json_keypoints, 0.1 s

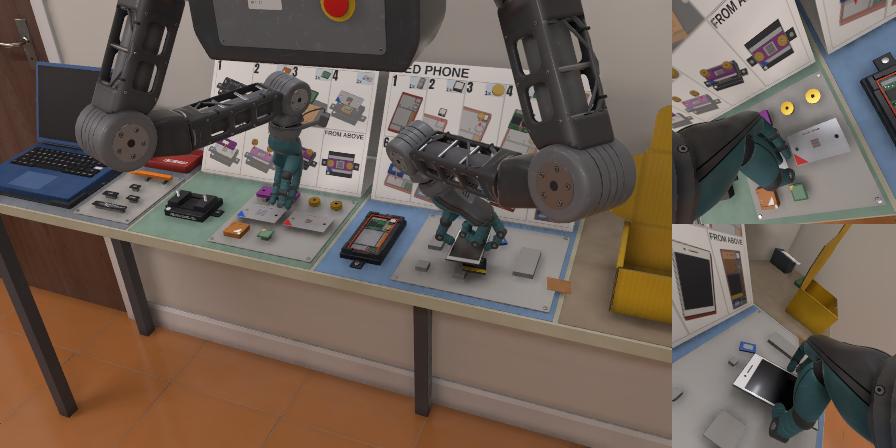R 127 -194 33, 0 4 -100, 4 -100 -4, 34, tips 15 13 111, 15 80 110, 6 45 63, -10 43 56. L 154 192 54, -64 1 -77, -75 -24 62, 15, tips 15 -32 124, 21 -62 126, 4 -62 125, -12 -63 122. Camera -881 -403 743, 77 36 -54, 38 -92 -7
{"right": {"points": [126.2, -198.8, 152.5, 125.7, -166.7, 33.8, 127.7, -220.7, 31.5], "thumb": [15.0, 13.4, 110.6], "index": [15.4, 79.9, 110.5], "middle": [6.1, 45.1, 62.9], "ring": [-9.8, 43.5, 55.7]}, "left": {"points": [230.0, 191.7, 146.7, 140.6, 188.1, 64.9, 166.8, 196.6, 43.3], "thumb": [14.9, -31.8, 124.0], "index": [21.0, -61.9, 125.5], "middle": [4.1, -61.7, 125.0], "ring": [-12.5, -62.7, 121.7]}}

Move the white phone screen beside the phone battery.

{"right": {"points": [127.7, -148.5, 146.3, 127.8, -126.9, 26.7, 127.6, -166.0, 26.0], "thumb": [15.0, 21.2, 109.1], "index": [16.3, 72.6, 108.6], "middle": [6.2, 45.2, 62.8], "ring": [-9.8, 43.5, 55.6]}, "left": {"points": [229.7, 192.4, 146.6, 140.3, 188.8, 64.8, 166.5, 197.3, 43.2], "thumb": [14.7, -31.1, 123.8], "index": [21.0, -61.9, 124.8], "middle": [4.1, -61.8, 125.1], "ring": [-12.5, -62.4, 121.8]}}
